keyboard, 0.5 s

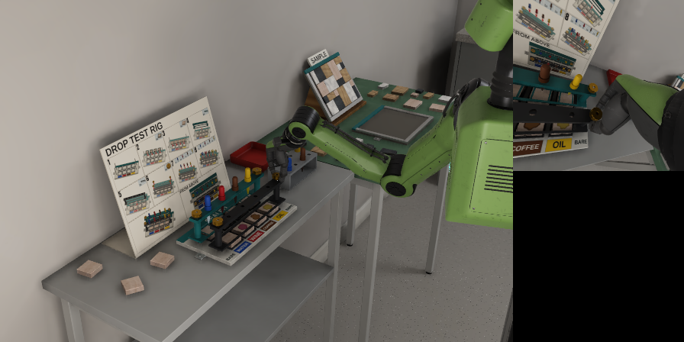R 56 871 1610, 0 100 0, -50 0 87, 17, tips 15 23 124, 15 66 126, 7 44 74, -10 40 66. Base. Camera 972, 0 47 88, 100 0 0

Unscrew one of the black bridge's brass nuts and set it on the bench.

> x7 thumb 0 4 0 index 1 -2 -1
